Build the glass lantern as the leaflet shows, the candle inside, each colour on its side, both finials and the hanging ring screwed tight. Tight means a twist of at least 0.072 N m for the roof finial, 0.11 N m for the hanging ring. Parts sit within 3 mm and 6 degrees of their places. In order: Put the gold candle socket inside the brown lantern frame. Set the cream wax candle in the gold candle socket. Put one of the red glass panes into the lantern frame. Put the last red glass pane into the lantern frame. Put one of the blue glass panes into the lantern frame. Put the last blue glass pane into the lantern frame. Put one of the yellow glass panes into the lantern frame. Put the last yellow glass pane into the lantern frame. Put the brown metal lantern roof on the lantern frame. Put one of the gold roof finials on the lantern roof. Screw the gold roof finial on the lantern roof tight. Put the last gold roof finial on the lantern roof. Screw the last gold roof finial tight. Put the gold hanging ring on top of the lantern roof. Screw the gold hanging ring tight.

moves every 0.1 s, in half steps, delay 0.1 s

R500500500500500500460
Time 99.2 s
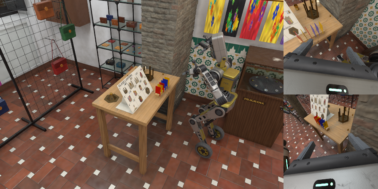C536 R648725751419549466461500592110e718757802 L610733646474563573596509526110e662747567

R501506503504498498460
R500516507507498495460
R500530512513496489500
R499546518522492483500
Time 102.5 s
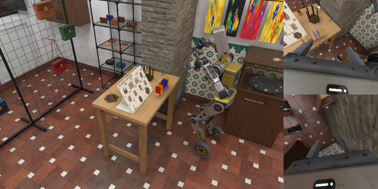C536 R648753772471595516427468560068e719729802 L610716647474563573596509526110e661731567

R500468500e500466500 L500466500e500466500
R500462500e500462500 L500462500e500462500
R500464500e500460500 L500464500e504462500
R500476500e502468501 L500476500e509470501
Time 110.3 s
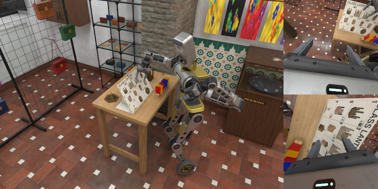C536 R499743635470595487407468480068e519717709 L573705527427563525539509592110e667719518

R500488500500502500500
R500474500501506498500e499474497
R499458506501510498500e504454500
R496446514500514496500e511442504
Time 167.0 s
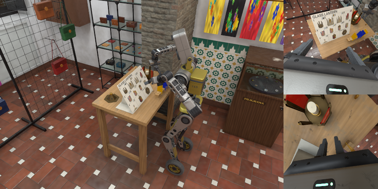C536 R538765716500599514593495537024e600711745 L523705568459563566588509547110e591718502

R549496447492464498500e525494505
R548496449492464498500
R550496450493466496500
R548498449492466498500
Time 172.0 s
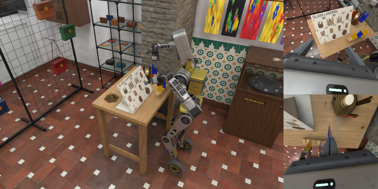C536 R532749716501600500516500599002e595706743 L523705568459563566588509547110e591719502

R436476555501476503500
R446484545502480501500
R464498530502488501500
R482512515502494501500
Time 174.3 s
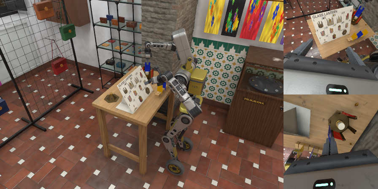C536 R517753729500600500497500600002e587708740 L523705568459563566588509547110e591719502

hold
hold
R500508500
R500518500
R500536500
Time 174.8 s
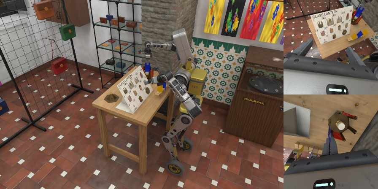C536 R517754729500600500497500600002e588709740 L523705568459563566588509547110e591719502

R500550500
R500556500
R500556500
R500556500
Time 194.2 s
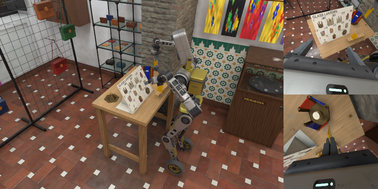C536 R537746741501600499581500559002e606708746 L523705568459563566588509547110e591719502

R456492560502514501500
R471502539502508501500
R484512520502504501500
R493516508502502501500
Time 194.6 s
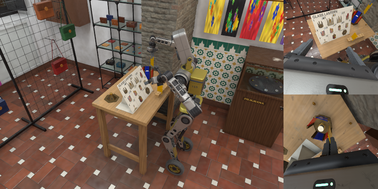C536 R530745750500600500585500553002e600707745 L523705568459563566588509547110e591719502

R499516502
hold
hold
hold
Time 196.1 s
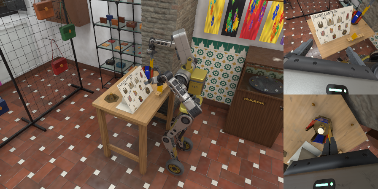C536 R529751750500600500585500552002e600710745 L523705568459563566588509547110e591719502

R500508500
hold
R500502500
hold
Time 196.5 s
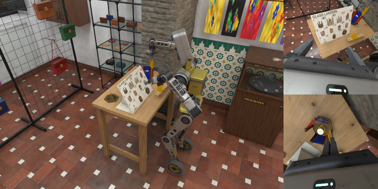C536 R529753750500600500585500552002e600710745 L523705568459563566588509547110e591719502

hold
R500508500
R500520500
R500536500
R500548500
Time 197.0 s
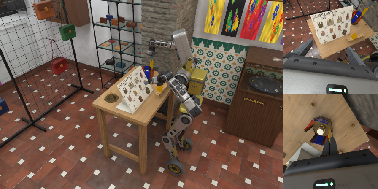C536 R529756750500600500585500552002e601712746 L523705568459563566588509547110e591719502

R500556500
R500558500
R500558500
R500554500
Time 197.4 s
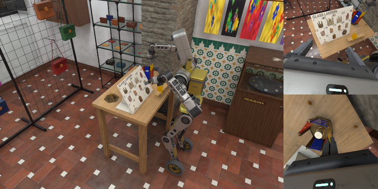C536 R529768750500600500585500552002e601717746 L523705568459563566588509547110e591719502

R500546500
R500536500
R500524500
R500512500
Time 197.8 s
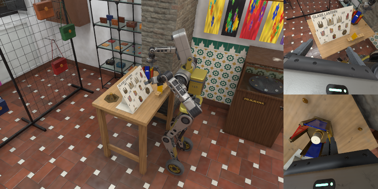C536 R529777751500600500585500552002e601720746 L523705568459563566588509547110e591719502

R500504500
hold
hold
R500500500500500500516
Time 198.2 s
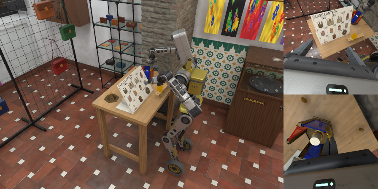C536 R529779751500600500585500552002e601720746 L523705568459563566588509547110e591719502

hold
hold
hold
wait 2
R500488500
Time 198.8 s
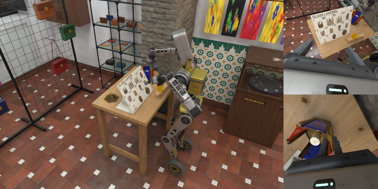C536 R529779751500600500585500552018e601720746 L523705568459563566588509547110e591719502

R501476498
R501460494
R502450485500498500506e504476500
R507458460503494502500e511474502
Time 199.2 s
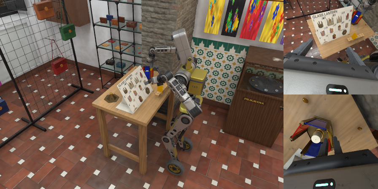C536 R529773749500600500585500552020e602717746 L523705568459563566588509547110e591718502

R514472436504490505500e519484504
R518486418506486506500e519496504
R517492406508486507500
R518496402506486506500
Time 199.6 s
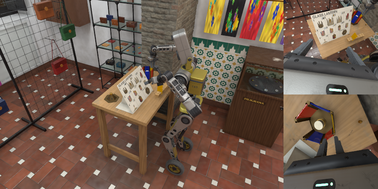C536 R532767737496600504581501558024e605715747 L523705568459563566588509547110e591719502

R519494400506484506500
R519496400506484506500
R518496402505484507500
R518496402505484507500
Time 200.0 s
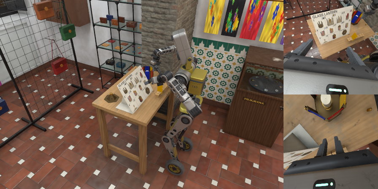C536 R536766715491599509574501567024e604714747 L523705568459563566588509547110e591719502

R519494400506484506500
R519494400506486506500e444482481
R518496402508486507500
R519496403508484507500
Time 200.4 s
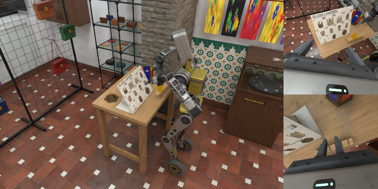C536 R541765690483598513564501576024e590711742 L523705568459563566588509547110e591719502

R518494404506484506500
R516498412504486505500
R514504425504488505500
R509510452502492504500
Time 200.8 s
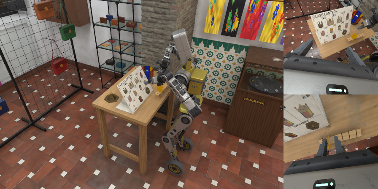C536 R545764672477596515556500583024e577709734 L523705568459563566588509547110e591719502

R504516477
R502518492
R499514497
R500508500
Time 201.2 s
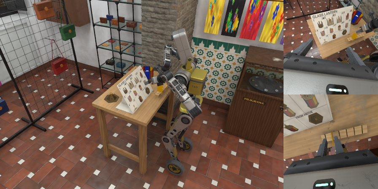C536 R546767665475596515553500585024e570710728 L523705568459563566588509547110e591719502

hold
hold
hold
hold
R500508500
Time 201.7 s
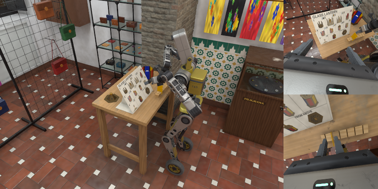C536 R546768665475596515553500585024e570710728 L523705568459563566588509547110e591719502

R502516501502498501500
R502530501
R502540501500496500500
R502542501e498518499
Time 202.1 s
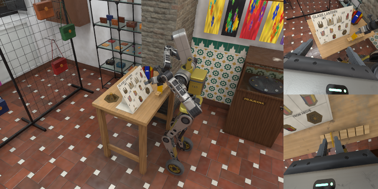C536 R546772666475595516553500585024e569713728 L523705568459563566588509547110e591719502

R503536502500498500500
R502526501500498500500
R502516501
R500506500
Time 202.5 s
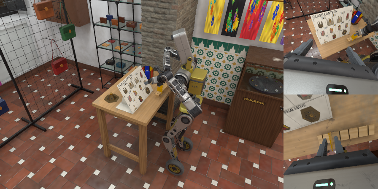C536 R547780666475596515551500586024e569716728 L523706568459563566588508547110e591718502

hold
hold
R500500500500500500476
hold
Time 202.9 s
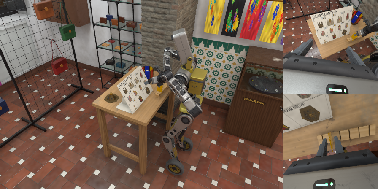C536 R547780666475596515551500586024e569717728 L523705568459563566588509547110e591718502

hold
hold
hold
hold
R502484501 Le492506498
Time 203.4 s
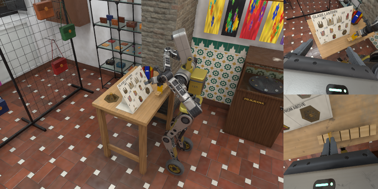C536 R547780666474596515551500586002e569717728 L523705568459563566588509547110e591718502

R502464501
R496438502
R492422509
R483426529500506500500
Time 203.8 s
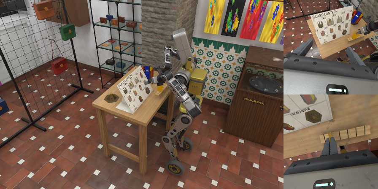C536 R547770666474596515551500586002e570713729 L523705568459563566588509547110e590719502

R471442550500510500500
R459456566500512500500
R450466578500514500500
R450470582500516500500
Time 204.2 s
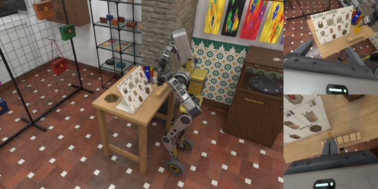C536 R538757680476596517558500581002e581706737 L523705568459563566588509547110e590719502

R450470582502516501500
R450470582502516501500
R450470582502516501500
R450468582502516501500
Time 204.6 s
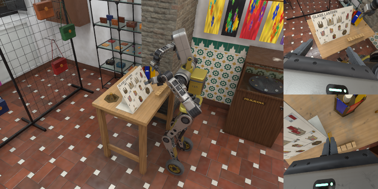C536 R527751699479596520568500574002e588706740 L523705568459563566588509547110e590719502

R450468582502514501500
R450470582502514501500
R450470582502516501500
R450470582500516500500
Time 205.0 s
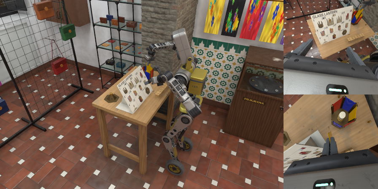C536 R517745715481596522575499566002e588705740 L523705568459563566588509547110e590719502

R451470580499516502500
R456476572501514503500
R463486560502512501500
R474500541502510501500
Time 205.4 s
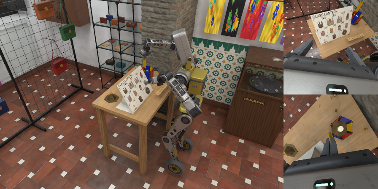C536 R506739733484596524583500556002e583703737 L523705568459563566588509547110e590719502

R483510525502508501500
R491520511502506501500
R499526502
R501526498
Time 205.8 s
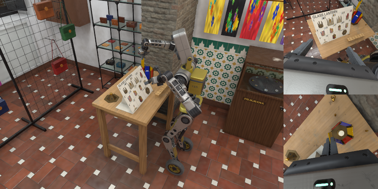C536 R504743736485596525585500553002e582705736 L523705568459563566588509547110e590719502

R500524500
R500520500500502500500
R500516500
hold
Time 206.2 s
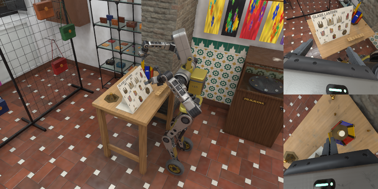C536 R504747736485596525585500552002e582707737 L523705568459563566588509547110e590719502

hold
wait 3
R500502500
R500504500
R500508500
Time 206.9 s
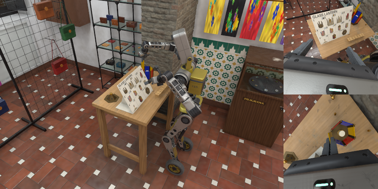C536 R504748736485595525585500552002e582707737 L523705568459563566588509547110e590719502

R500510500500498500500
R502510501
R502508501499500502500
R500510500
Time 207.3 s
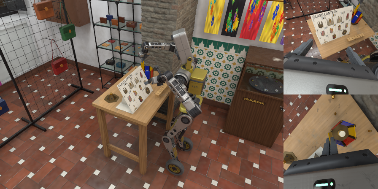C536 R504750736484595525585500553002e582708737 L523705568459563566588509547110e590719502

R500510500
R500510500
R500508500
hold
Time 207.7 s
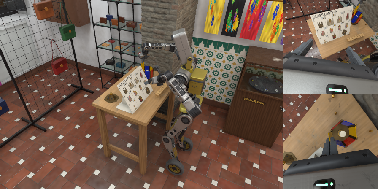C536 R504752736484595525585501552002e583709738 L523705568459563566588509547110e590719502

R500502500
hold
hold
hold
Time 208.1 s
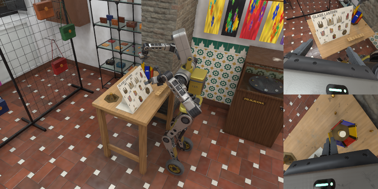C536 R504753736484595525585501552002e583709738 L523705568459563566588509547110e590719502

R500508500e498512499 Le492506498
R500518500
R498534499
R500548500
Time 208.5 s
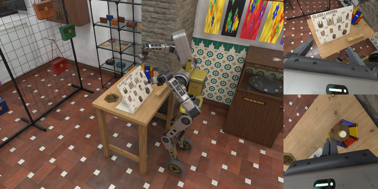C536 R504757736484596525585501552002e583712738 L523705568459563566588509547110e589720502

R500558500
R500558500
R501558498
R500556500
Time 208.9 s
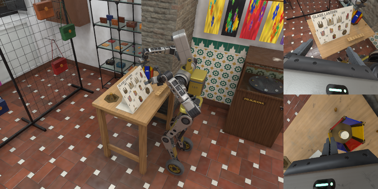C536 R504770736484595525585501552002e583718739 L523705568459563566588509547110e589720502

R500546500
R500536500
R499524497
R500512500
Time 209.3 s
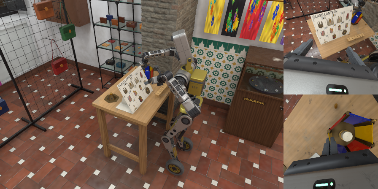C536 R504778736484596525585501552002e583722739 L523705568459563566588509547110e589720502

R500504500
hold
hold
hold
R500500500500500500516
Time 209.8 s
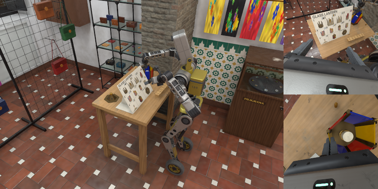C536 R504779736484595525585501552002e583722739 L523705568459563566588509547110e589720502

hold
hold
hold
hold
